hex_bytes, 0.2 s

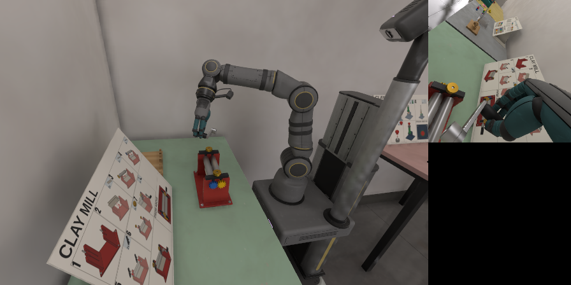R -30 297 599, -7 100 -3, -26 -5 -97, 13, tips 13 26 104, 17 52 105, 3 52 105. Base. Camera 536, 2 48 88, 100 -5 0

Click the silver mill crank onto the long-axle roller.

7526B97D97D67CBA9DFF1800800800800800800800800800800800800
